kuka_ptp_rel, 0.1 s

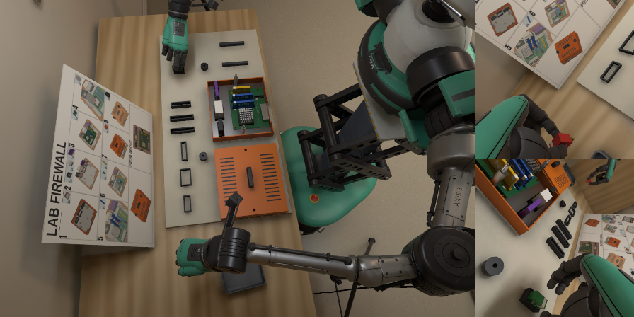R joints 90 46 -94 65 126 -56 -92, 632 -234 66, 31 0 -95, 0 100 0, 30, tips 15 24 124, 24 69 125, 6 69 125, -10 40 66, -21 39 60. L joints 108 63 -110 80 90 -54 2, 594 393 106, -14 13 -98, -95 25 17, 2, tips 16 -35 125, 16 -58 126, 7 -45 62, -10 -43 56, -22 -41 51. Torso joints 232. Base. Camera 545 455 850, -8 -38 -92, -99 13 4

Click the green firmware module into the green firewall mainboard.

R: GRIP(30.1)
L: PTP_REL {A1 -0.43, A2 -0.97, A3 -0.22, A4 -2.62, A5 -1.90, A6 -0.64, A7 2.66}
L: GRIP(0.0)
